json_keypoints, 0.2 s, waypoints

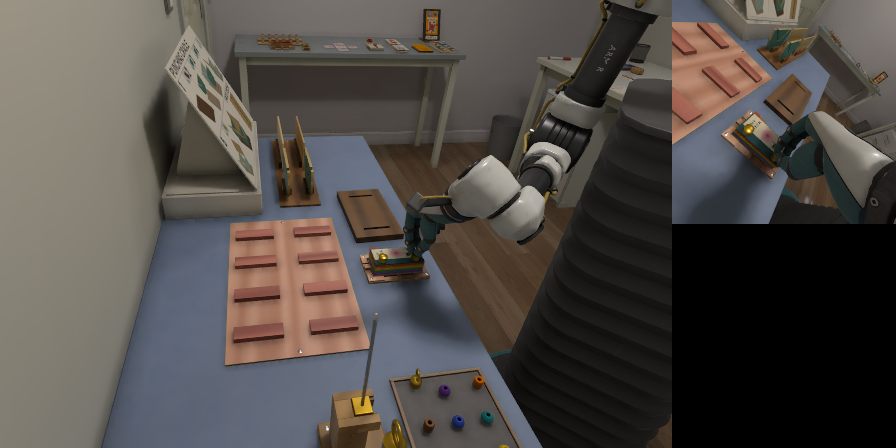R 266 -382 823, 0 -1 -100, -57 -82 1, 0, tips 16 43 122, 23 54 125, 6 53 123, -10 42 59, -21 41 53. Base. Camera 892 -176 1310, -70 -44 -57, -56 82 5
{"arm": {"points": [266.3, -380.6, 943.1, 272.2, -373.4, 823.0, 260.7, -389.7, 823.2], "thumb": [15.6, 42.5, 122.4], "index": [23.4, 54.3, 124.6], "middle": [6.2, 53.2, 123.0], "ring": [-9.6, 41.5, 59.1], "little": [-21.4, 40.8, 53.2]}, "base": [0.0, 0.0, 0.000]}

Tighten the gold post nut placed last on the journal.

{"arm": {"points": [266.1, -382.0, 939.9, 274.5, -370.4, 819.8, 258.4, -395.3, 820.0], "thumb": [15.5, 33.5, 123.8], "index": [23.8, 60.4, 125.1], "middle": [6.2, 60.8, 124.9], "ring": [-10.1, 41.5, 62.6], "little": [-20.3, 38.8, 56.8]}}
